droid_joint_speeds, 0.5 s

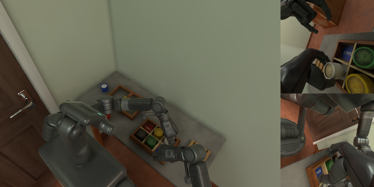R joints 38 53 -27 128 102 -89 -71, 314 -164 135, 25 18 -95, -58 81 0, 61, tips 15 8 124, 24 84 125, 6 85 126, -10 40 66, -22 39 60. L joints 64 9 -61 84 80 -75 -66, 453 -108 85, 26 -16 -95, 53 85 0, 46, tips 16 -15 124, 24 -76 125, 6 -76 125, -10 -43 56, -22 -42 51. Torso joints 256. Camera -45 -315 1072, 49 42 -76, 66 -75 1

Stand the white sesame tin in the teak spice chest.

[0.00, 0.00, 0.00, 0.00, 0.00, 0.00, 0.00, 0.36, 0.000, 0.000, 0.000, 0.000, 0.000, 0.000, 0.000, 0.000, 0.000, 0.000, 0.000, 0.000, 0.000, 0.000, 0.000, -0.07, 0.00, -0.03, -0.05, -0.03, 0.06, -0.07, 0.67, 0.000, 0.000, 0.000, 0.000, 0.000, 0.000, 0.000, 0.000, 0.000, 0.000, 0.000, 0.000, 0.000, 0.000, 0.000, 0.000]
